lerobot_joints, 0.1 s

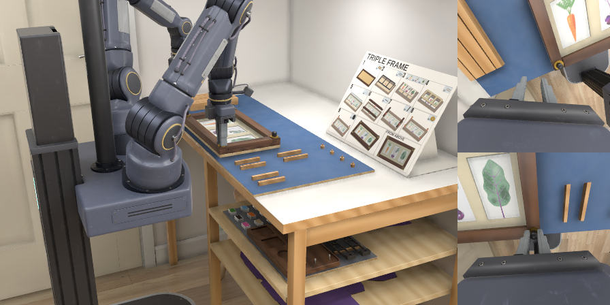R joints -28 44 20 112 -39 48 76, 326 44 61, 0 0 -100, 0 -100 0, 15. L joints 41 10 7 106 -22 55 -53, 342 451 121, 0 0 -100, -50 -87 0, 29. Torso joints 474. Camera -257 -1450 653, 35 86 -37, 92 -38 -3
{"right_j1.pos": -27.6, "right_j2.pos": 43.6, "right_j3.pos": 19.9, "right_j4.pos": 111.9, "right_j5.pos": -38.8, "right_j6.pos": 48.3, "right_j7.pos": 75.8, "right_grip.pos": 13, "left_j1.pos": 40.6, "left_j2.pos": 9.9, "left_j3.pos": 7.0, "left_j4.pos": 105.7, "left_j5.pos": -21.9, "left_j6.pos": 55.0, "left_j7.pos": -52.7, "left_grip.pos": 27, "t1.pos": 473.5}

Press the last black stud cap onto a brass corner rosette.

{"right_j1.pos": -27.6, "right_j2.pos": 43.4, "right_j3.pos": 20.1, "right_j4.pos": 111.8, "right_j5.pos": -38.5, "right_j6.pos": 48.7, "right_j7.pos": 75.6, "right_grip.pos": 26, "left_j1.pos": 40.6, "left_j2.pos": 9.9, "left_j3.pos": 7.0, "left_j4.pos": 105.8, "left_j5.pos": -21.9, "left_j6.pos": 54.8, "left_j7.pos": -52.7, "left_grip.pos": 27, "t1.pos": 474.0}
